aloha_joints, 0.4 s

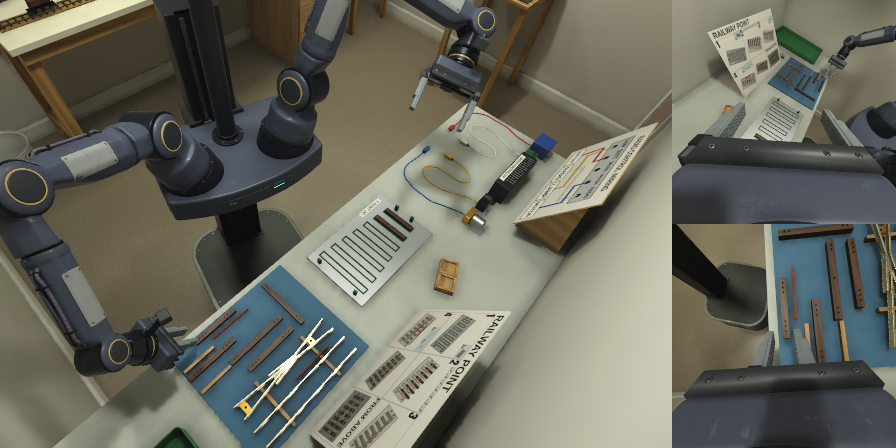R joints 42 50 18 83 -8 63 52, 445 -318 74, -16 54 -82, 96 28 0, 27. L joints 24 3 -27 94 44 90 78, 378 377 407, 47 -71 -52, -74 -64 20, 110. Torso joints 576. Base. Camera 842 -231 1015, -44 34 -83, 52 85 7
[0.417, 0.053, -0.466, 1.645, 0.763, 1.566, 1.356, 1.00, 0.736, 0.870, 0.322, 1.451, -0.132, 1.103, 0.902, 0.24, 0.576, 0.000, 0.000, 0.000]

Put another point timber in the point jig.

[0.417, 0.054, -0.466, 1.646, 0.763, 1.565, 1.354, 1.00, 0.724, 0.907, 0.335, 1.512, -0.155, 1.008, 0.941, 0.24, 0.577, 0.000, 0.000, 0.000]
